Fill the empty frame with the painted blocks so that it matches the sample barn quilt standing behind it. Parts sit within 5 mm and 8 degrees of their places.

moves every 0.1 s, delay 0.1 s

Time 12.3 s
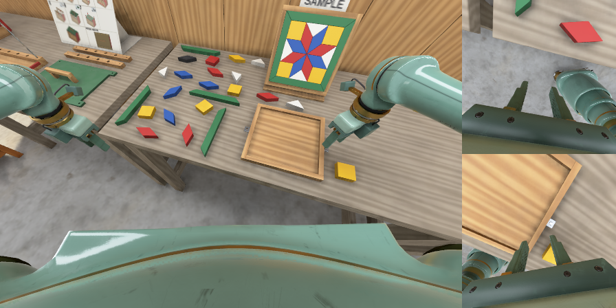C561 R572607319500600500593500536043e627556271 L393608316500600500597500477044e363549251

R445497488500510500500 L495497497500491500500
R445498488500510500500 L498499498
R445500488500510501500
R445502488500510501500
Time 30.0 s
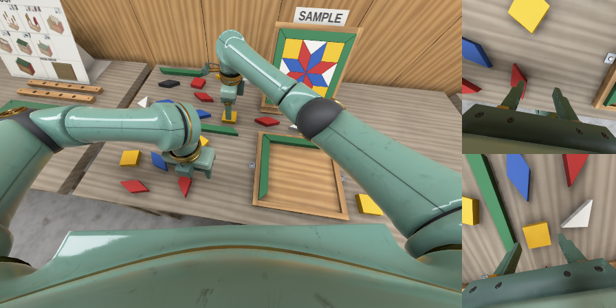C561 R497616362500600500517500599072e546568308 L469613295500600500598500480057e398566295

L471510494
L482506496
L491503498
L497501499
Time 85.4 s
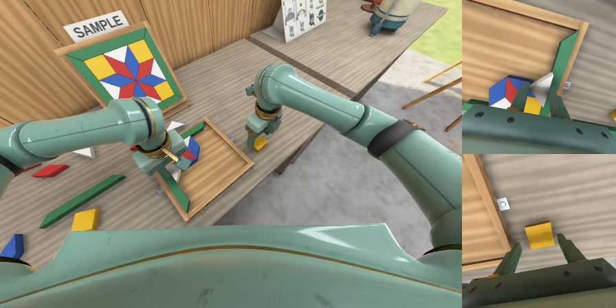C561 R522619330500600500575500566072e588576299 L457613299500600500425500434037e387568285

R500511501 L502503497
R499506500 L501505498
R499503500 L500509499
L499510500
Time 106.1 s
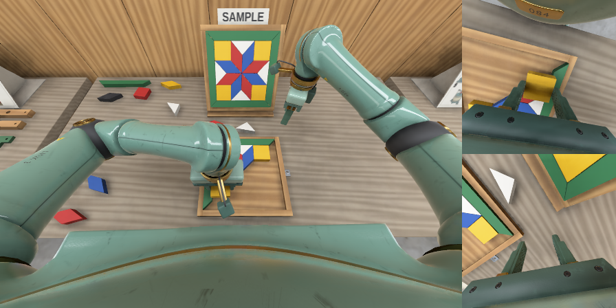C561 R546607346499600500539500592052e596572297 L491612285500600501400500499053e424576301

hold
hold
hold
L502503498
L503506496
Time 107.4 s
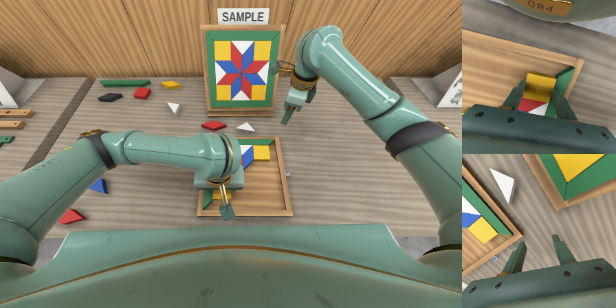C561 R546607346499600500539500592052e596572297 L492618285500600500400500499053e423581298

hold
L500500499500500500510
L500500499500500500509
hold
L500499500
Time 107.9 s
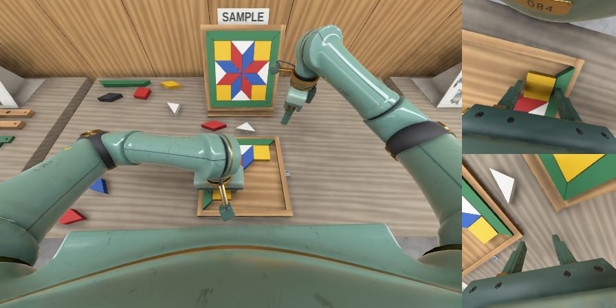C561 R546607346499600500539500592052e596572297 L492618285500600500400500499063e423582298

L500497500
L500489500
L498481500500500500494
L488482504e489485506
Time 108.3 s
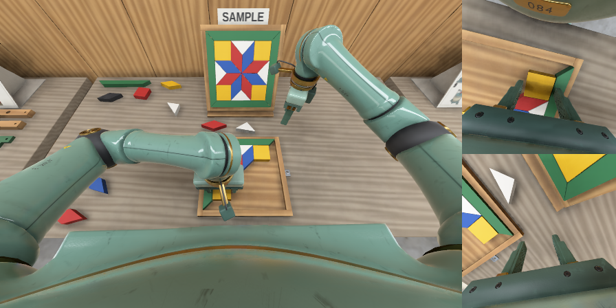C561 R546607346499600500539500592052e596572297 L492615285500600501400500499056e423577300

L475489508e474493497
L461492513e459496489
L453492516500501500500
L450493517
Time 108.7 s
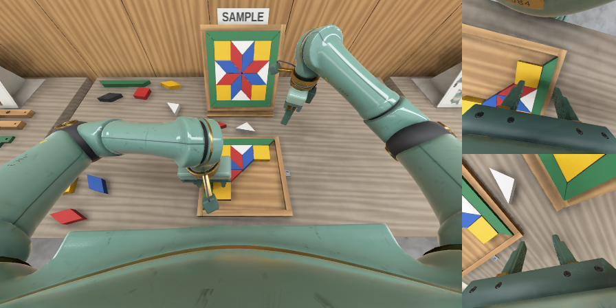C561 R546607346499600500539500592052e596572297 L480610289501600501400501499056e408575296

L449494517500501501500
L449495517500501501500e453495468
L449496517e457496464
L448497517500501501500e462495462
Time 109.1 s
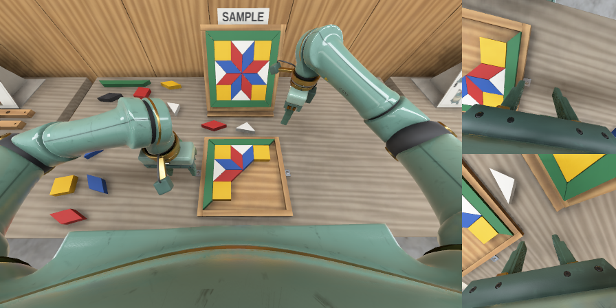C561 R546607346499600500539500592052e596572297 L458608296501600500400501500056e387572283

L448498518500502501500
L449500518
L449501518
L448502518500501500500
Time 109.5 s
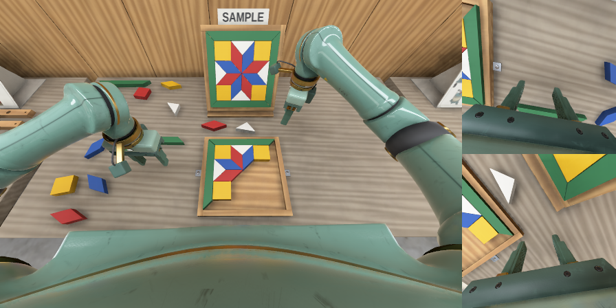C561 R546608347499600500539500592052e596572297 L437607304500600500400500502056e375569268

L448503518e483494470
L449504517500501501500e488496475
L450505517
L450506518501501501500
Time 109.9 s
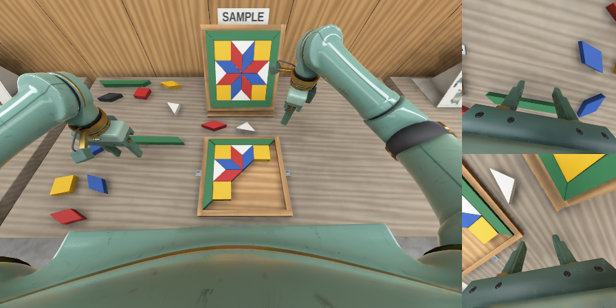C561 R546607346499600500539500592052e596572297 L415608311501600500400501504056e369567256

L449508517
L449509517500501500500
L451510517500501500500
L457510516
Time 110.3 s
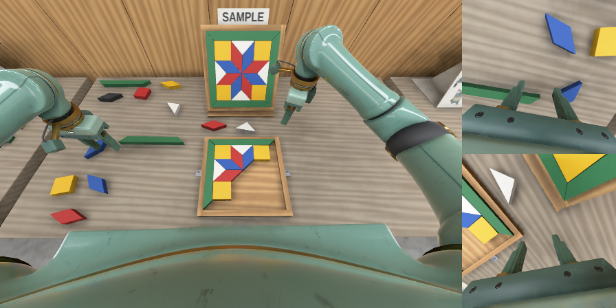C561 R546607347499600500539500592052e596572297 L394612319501600500400501505056e367566252

L464509513501501501500
L475507509e504508502
L485504505
L493502502
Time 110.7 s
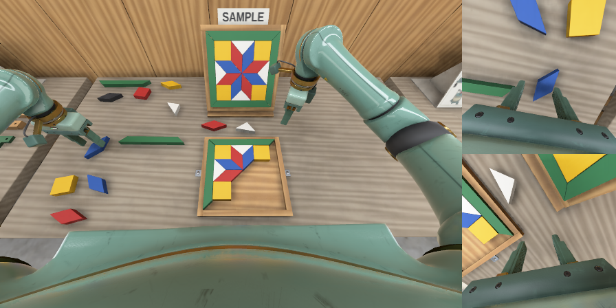C561 R546607347499600500539500592052e596572297 L380615324501600500400501507056e368568252

hold
hold
L501500500
hold
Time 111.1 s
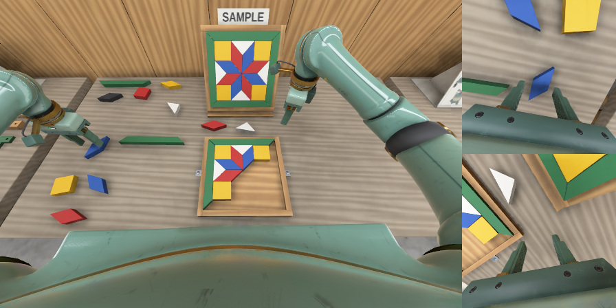C561 R546608347499600500539500592052e596572297 L379616324500600500400500507056e368568253

hold
L498506502
L497512503
L497513502
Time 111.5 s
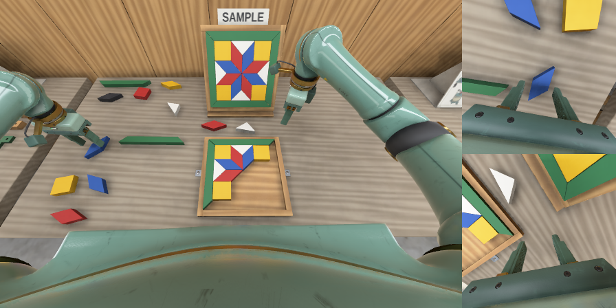C561 R546608347499600500539500592052e596572297 L378618325500600500400500507056e369570253

L499510501
L500506500
L500503500
hold
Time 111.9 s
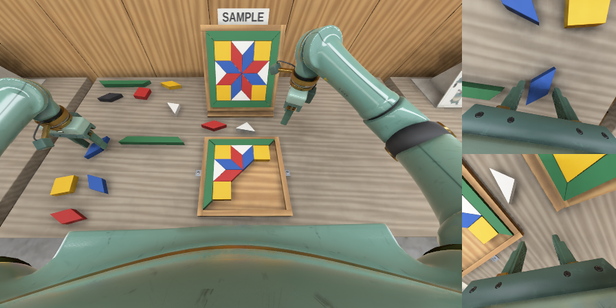C561 R546608347499600500539500592052e596572297 L378621325500600500400500507056e370572253

hold
L501499499500500500460
L500499499500500500460
L500499500500500500460
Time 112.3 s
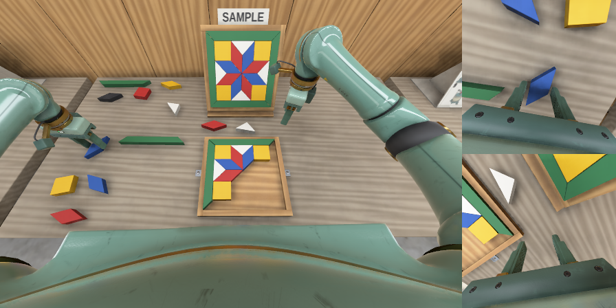C561 R546608347499600500539500592052e596572297 L378621325500600500400500507037e370572253

L500500500500500500490
L500498500500500500490
L500488499500500500490
L502478499
